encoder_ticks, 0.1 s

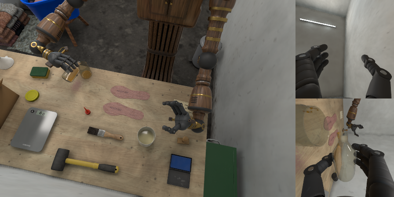R joints -1 54 69 137 -87 -109, 477 -433 147, 31 94 -16, -4 19 98, 48, tips 0 -34 144, 23 26 146, 0 31 146, -23 31 146. L joints 36 3 37 -47 95 -4, 656 92 238, 15 -75 64, 98 3 -19, 88, tips 0 54 145, 23 -52 146, 0 -51 147, -23 -52 147. Torso joints 879. Camera 915 26 936, -42 -4 -91, -20 98 4
2040,2662,2828,3608,1057,812,48,0,-34,144,23,26,146,0,31,146,-23,31,146,2457,2078,2464,1513,3126,1998,88,0,54,145,23,-52,146,0,-51,147,-23,-52,147,879

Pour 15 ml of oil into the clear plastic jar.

2035,2665,2831,3613,1060,809,33,0,-15,140,23,17,143,0,20,144,-23,18,144,2453,2078,2473,1513,3123,2001,88,0,54,145,23,-52,146,0,-52,147,-23,-52,147,879
